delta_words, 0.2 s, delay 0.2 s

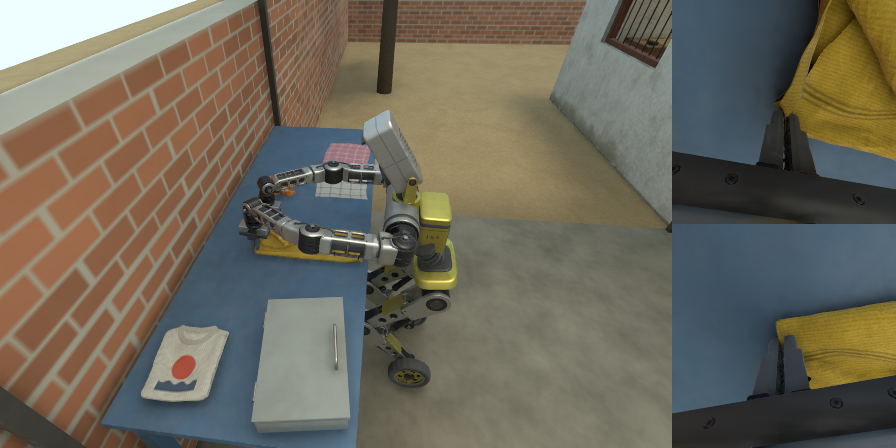R -316 978 1158, -12 99 2, 99 12 -11, 4. L -341 976 1015, -12 99 1, 99 12 -12, 4. Base. Camera 1013, -1 65 76, 100 1 0

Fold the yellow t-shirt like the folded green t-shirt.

R left 7 up 27 away 1 tipleft 3 close 4 L left 6 up 28 tipaway 1 tipleft 4 close 4 B500500500
